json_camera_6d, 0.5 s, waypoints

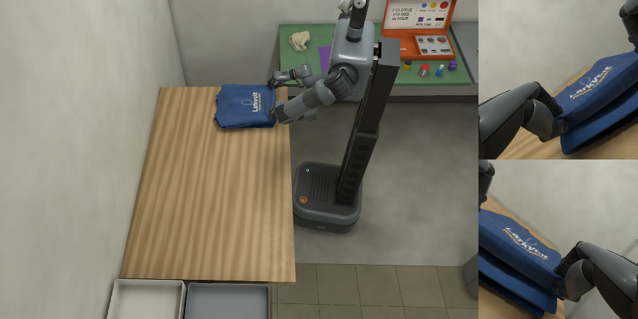R 190 -427 2359, -49 49 72, -87 -30 -39, 3, tips 12 32 124, 24 50 125, 6 52 126, -13 50 122. L 187 -254 2237, -48 50 72, 88 30 38, 4, tips 21 -32 124, 24 -53 126, 6 -51 125, -13 -48 122. Base. Camera 1758, -5 -58 -81
{"right": {"position": [0.190, -0.427, 2.359], "rotation": [-0.029, 0.818, -0.574, -0.871, -0.302, -0.386], "gripper": 0.003, "thumb": [0.012, 0.032, 0.124], "index": [0.024, 0.050, 0.125], "middle": [0.006, 0.052, 0.126], "ring": [-0.013, 0.050, 0.122]}, "left": {"position": [0.187, -0.254, 2.237], "rotation": [0.024, -0.814, 0.581, 0.877, 0.296, 0.379], "gripper": 0.004, "thumb": [0.021, -0.032, 0.124], "index": [0.024, -0.053, 0.126], "middle": [0.006, -0.051, 0.125], "ring": [-0.013, -0.048, 0.122]}, "base": [0.000, 0.000, 0.000]}

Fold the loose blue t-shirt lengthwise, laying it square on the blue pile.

{"right": {"position": [0.190, -0.427, 2.358], "rotation": [-0.032, 0.818, -0.575, -0.868, -0.308, -0.390], "gripper": 0.000, "thumb": [0.021, 0.063, 0.111], "index": [0.022, 0.031, 0.116], "middle": [0.006, 0.041, 0.120], "ring": [-0.012, 0.048, 0.121]}, "left": {"position": [0.187, -0.254, 2.237], "rotation": [0.021, -0.814, 0.581, 0.874, 0.298, 0.385], "gripper": 0.000, "thumb": [0.021, -0.062, 0.112], "index": [0.023, -0.031, 0.116], "middle": [0.006, -0.041, 0.120], "ring": [-0.013, -0.048, 0.121]}, "base": [0.000, 0.000, 0.000]}
